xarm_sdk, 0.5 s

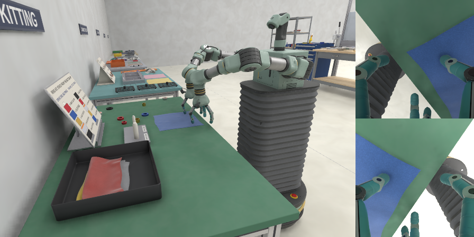R 552 -63 20, -10 0 -100, -100 1 10, 103, tips 0 -60 147, 52 30 146, -52 30 147. L 550 101 20, -9 0 -100, 100 0 -9, 103, tips 0 59 147, 51 -30 146, -52 -30 147. Base. Camera 928 1192 481, -19 -91 -37, -97 23 -5
right.set_servo_cartesian([552.1, -63.5, 20.1, 174.4, -0.1, -90.8])
right.set_gripper_position(617)
right.move_thumb(0.0, -59.5, 146.7)
right.move_index(51.6, 30.0, 146.5)
right.move_middle(-51.6, 29.8, 146.5)
left.set_servo_cartesian([549.9, 101.0, 19.7, -174.7, -0.1, 89.8])
left.set_gripper_position(617)
left.move_thumb(0.0, 59.4, 146.5)
left.move_index(51.4, -29.9, 146.5)
left.move_middle(-51.7, -30.1, 146.9)
base.move(0.0, 0.0, 0.0)

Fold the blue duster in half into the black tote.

right.set_servo_cartesian([538.6, -63.0, 17.2, 174.0, -0.1, -90.8])
right.set_gripper_position(620)
right.move_thumb(0.0, -59.8, 146.9)
right.move_index(51.9, 30.2, 146.4)
right.move_middle(-51.9, 30.0, 146.5)
left.set_servo_cartesian([536.7, 101.3, 16.7, -174.2, -0.2, 89.8])
left.set_gripper_position(621)
left.move_thumb(0.0, 59.6, 146.7)
left.move_index(52.2, -30.3, 147.1)
left.move_middle(-52.0, -30.2, 146.9)
base.move(0.1, 0.0, 0.0)
